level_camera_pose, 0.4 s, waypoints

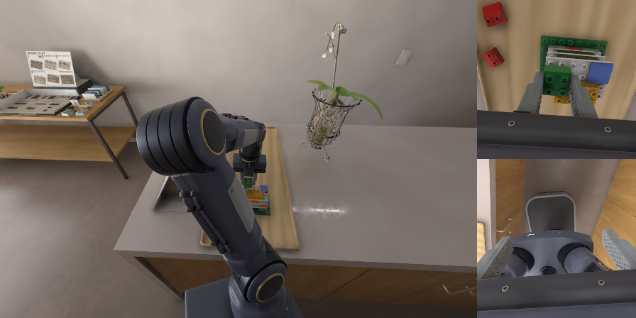R 405 236 -63, 0 100 0, 24 0 -97, 110. L 36 542 440, 0 100 0, 100 0 -6, 30. Base. Head 76 44. Camera 680, 0 70 72, 100 0 0
R601559234500600500524500403110 L509636360500600500600500494030 B500500500 E500500

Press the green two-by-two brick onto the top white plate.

L509638360500600500600500494001
